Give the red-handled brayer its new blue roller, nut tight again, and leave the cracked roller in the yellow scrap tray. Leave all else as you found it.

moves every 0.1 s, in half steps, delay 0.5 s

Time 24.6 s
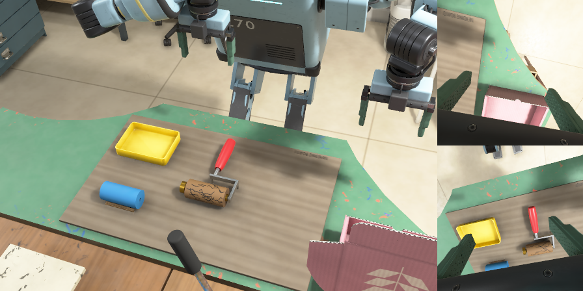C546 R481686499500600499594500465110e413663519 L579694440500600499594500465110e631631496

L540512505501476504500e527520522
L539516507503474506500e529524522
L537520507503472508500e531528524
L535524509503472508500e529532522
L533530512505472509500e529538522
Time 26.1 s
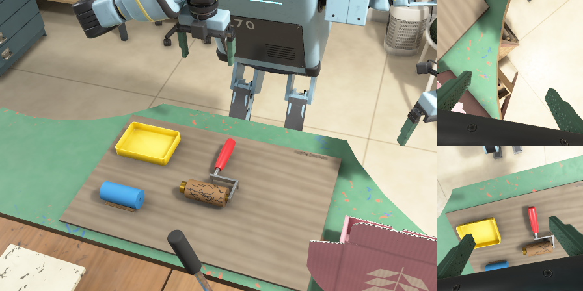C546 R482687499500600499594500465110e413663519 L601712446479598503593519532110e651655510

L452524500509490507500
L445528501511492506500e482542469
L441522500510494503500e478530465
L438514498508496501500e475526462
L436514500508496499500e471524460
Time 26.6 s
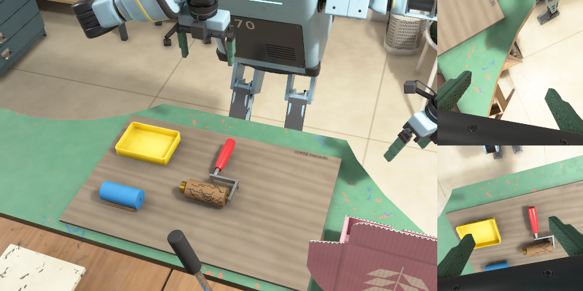C546 R481687499500600499594500465110e413663519 L593724448467594510582524552110e652671509

L436508500506496497500e469518460
L437506502505498495500e467510457
L439500500503500494500e465502457
L442498498501502492500e463498457
L446496499499500490500e463492459
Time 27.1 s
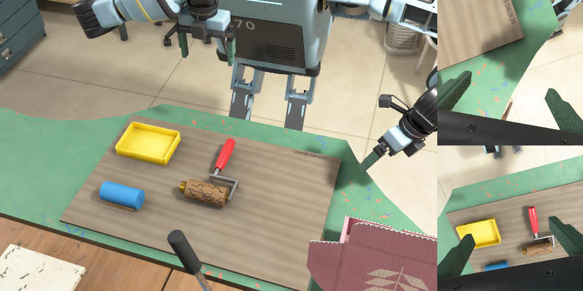C546 R482687499499600499594500465110e413663519 L577730448462591516577522560110e647682500

L452494500499500490500e463486461
L456492498497500490500e464482465
L462490497496500487500e464476467
L466490498494500485500e466472469
L470490496494500485500e467472471
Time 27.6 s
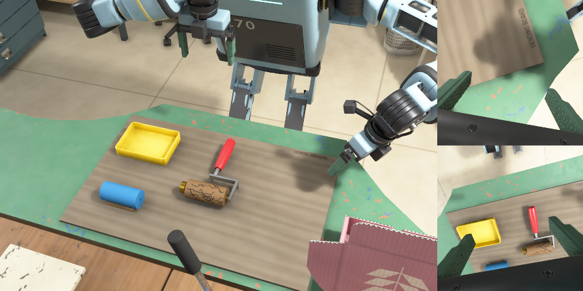C546 R482686499499600499594500465110e413663519 L560731448467593519578515561110e637684488

L476488495494498487500e469470476
L481486493492498487500e472468480
L485488494491498489500e476468485
L487490494491498489500e478470487
L489488492491498489500e476472487
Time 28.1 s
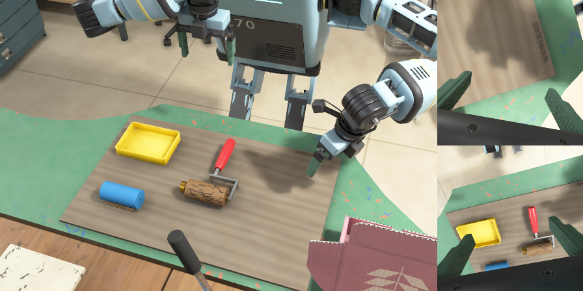C546 R482687499499600499594500465110e413663519 L548729448479596515579508561110e627678478

L493490493493498489500e479476489
L497490494493496491500e487476494
L497490494493496493500e490476497
L497492496495498495500e490482497
L499494496497500496500e490488497
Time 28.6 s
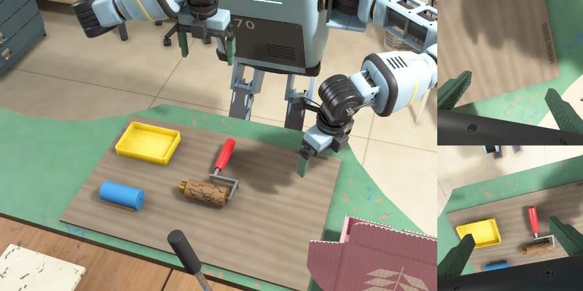C546 R482686499499600499594500465110e413663519 L543726446491599508578503562110e619670472

L500496498499500496500e492494497
Le498494500
L500500500
hold
hold
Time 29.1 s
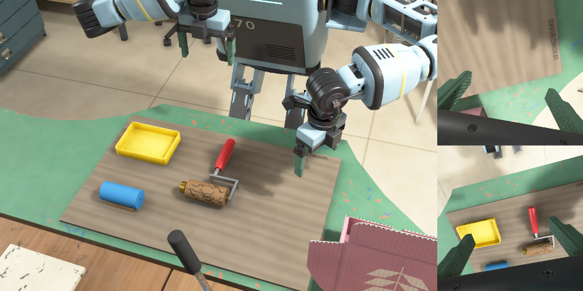C546 R482687499499600499594500465110e413663519 L542723444498600501576501565110e615664471

hold
R494498497500504500460 L488500500500496500460
R489496492500510500460e487486510 L471502502500492500460
R478494485500520500460e479468519 L449504505500486500460
R469492478500526500460e475464525 L428504509500482500460
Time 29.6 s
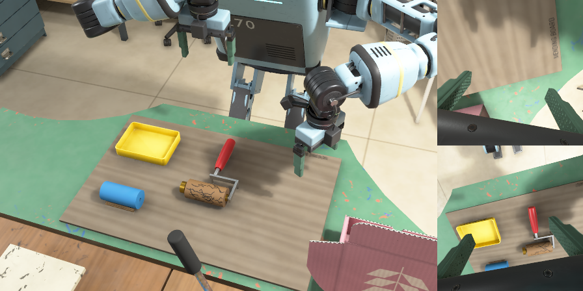C546 R482686499499600499594500465110e413663519 L542722444500600500576500565110e614662470

R463490475500530500472e474466527 L414506511500478500460
R461490473500534500500e476462529 L408508512500474500460
R461488473500536498500e478460529 L406504510498474500469
R459488472500536498500e482466528 L406506512500474500500
R459488472500536500500e486464526 L406506512500474502500
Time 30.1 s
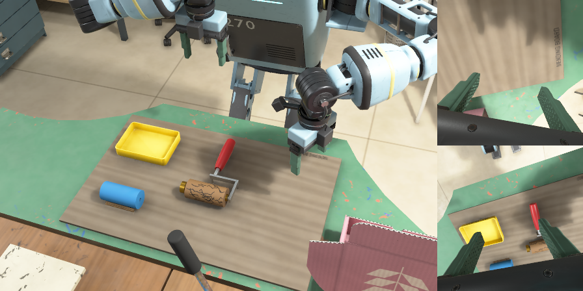C546 R479686497499600499590500457074e411660521 L536723444500600500572500569080e609662468

R461488473500534500500e491466523 L406506510498476502500
R463490473500532500500e491474521 L414508509500476500500
R469492478498528500500e494482515 L424508510500478500500
R476492485498520500500 L445502507498486500500
R485496490500514500500 L465500503500492502500
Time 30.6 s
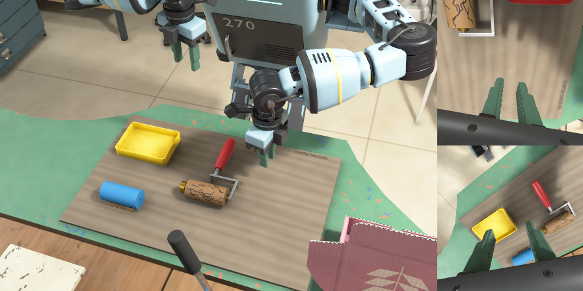C546 R468683490500600500572500431046e405650529 L511725447501600500554499584020e586662462

L484502502500496502500
R500500498
L500500500500500500500
hold
R500500500500508500500 L500500498
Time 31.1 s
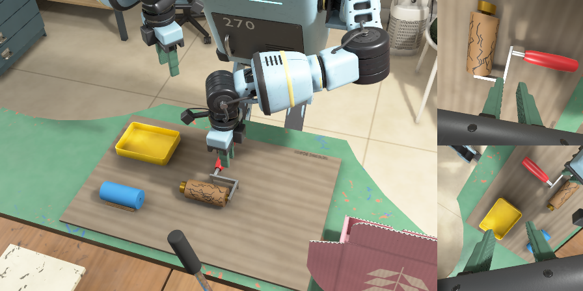C546 R459680483500600500550500414046e403643534 L489726450501600500536500593020e564663462

R500500500500546502500 L501508496
R500500500500586502500 L501520496
R502500500500604500500e505476509 L501534496500502500500
R500500500500608500500 L499546494
R500498500500608500500 L499554496
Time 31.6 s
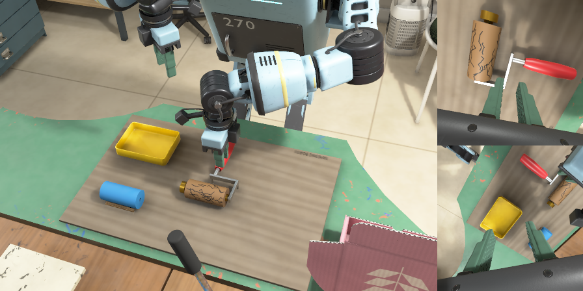C546 R458680483500600500547500412046e403643534 L486726450500600500534500594020e562663462

R500500500500608500500e505476511 L500556498
R500500498500608500500 L500546498
R500498500500608500500 L500536500
R500500500502608500500e509474511 L500524502
R500500500500602500500 L500512502
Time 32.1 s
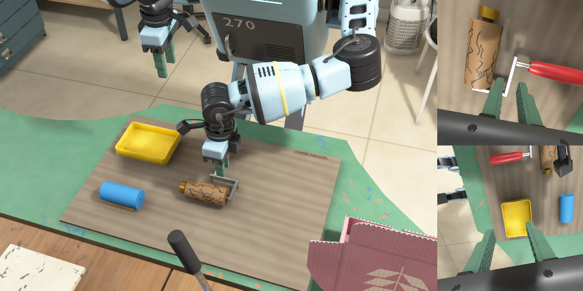C546 R458680483500600500464500407046e403639536 L486735449500600500535500594020e562667462

R502498500500562500500 L500504500
R500498500500520500500
L500500500500502500500
R500500500500500500500 L500500500500502500480
hold
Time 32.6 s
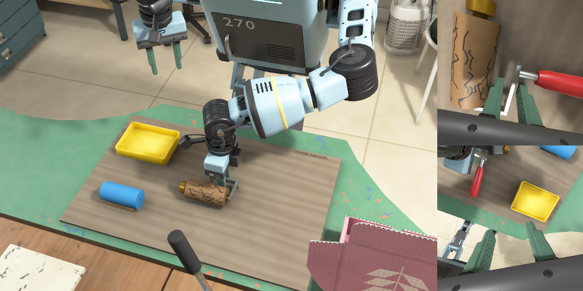C546 R458680482500600500401500483046e405633539 L486745449500600500535500594020e561674462

hold
hold
hold
hold
hold
hold
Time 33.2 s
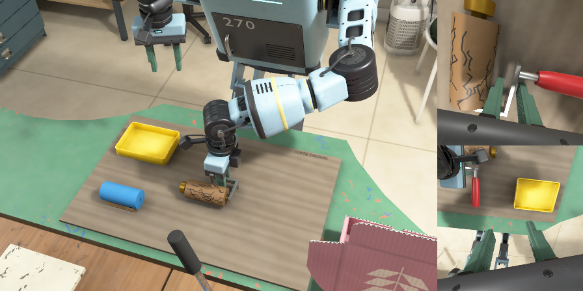C546 R458680482500600500400500501046e406631540 L486745448500600500535500594020e561674462

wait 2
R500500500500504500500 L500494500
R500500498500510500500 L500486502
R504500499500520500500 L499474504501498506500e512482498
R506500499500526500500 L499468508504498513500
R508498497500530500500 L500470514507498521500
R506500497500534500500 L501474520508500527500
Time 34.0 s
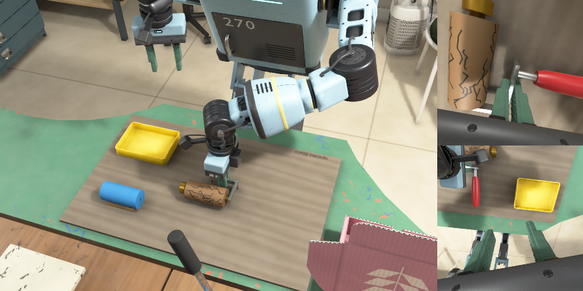C546 R459680482500600500400500501046e406631540 L486745448500600500535500594005e561674462

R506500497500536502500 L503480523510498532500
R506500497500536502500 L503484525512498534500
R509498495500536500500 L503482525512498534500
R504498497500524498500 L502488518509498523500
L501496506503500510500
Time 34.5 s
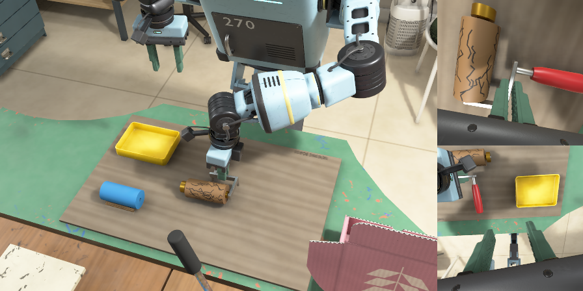C546 R460680482500600500402500521046e407629539 L486739450491600503534501594007e566671461

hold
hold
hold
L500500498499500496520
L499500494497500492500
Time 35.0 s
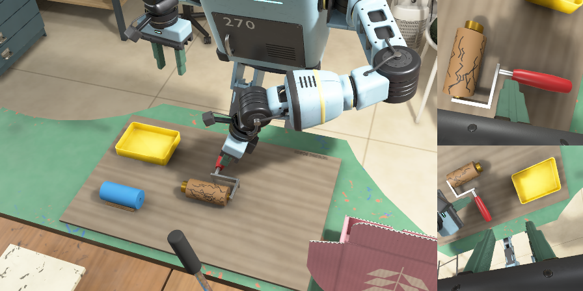C546 R462680481500600500413500550046e409627539 L487735457463592511533502594000e583676461

L499500490494500483500
L500502486493500477500
L498500484492502473500
L498500482492502469500
L498504482492500471500
